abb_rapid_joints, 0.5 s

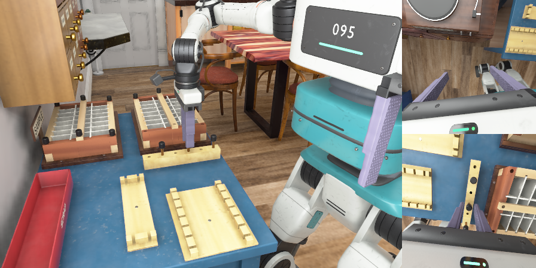R joints 80 81 -95 132 -101 80 65, 312 -324 812, 0 0 -100, -23 -97 0, 31. L joints 110 69 -82 124 112 -108 59, 330 290 1029, 0 0 -100, 0 -100 0, 128. Torso joints 317. Base. Camera 676 406 1263, -43 -77 -47, -87 49 0
T_ROB_R: MoveAbsJ [79.6,81.3,-94.8,132.0,-101.2,79.7,64.9], vmax, fine, tool0;
T_ROB_R: g_MoveTo 30.5;
T_ROB_L: MoveAbsJ [110.2,69.2,-81.6,124.4,112.2,-107.9,59.3], vmax, fine, tool0;
T_ROB_L: g_MoveTo 128.0;
Set_torso [316.9];
Set_base [0.0,0.0,0.0];

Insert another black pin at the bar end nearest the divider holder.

T_ROB_R: MoveAbsJ [79.5,81.3,-94.7,132.0,-101.2,79.7,64.9], vmax, fine, tool0;
T_ROB_R: g_MoveTo 7.5;
Set_base [-0.1,0.0,0.0];
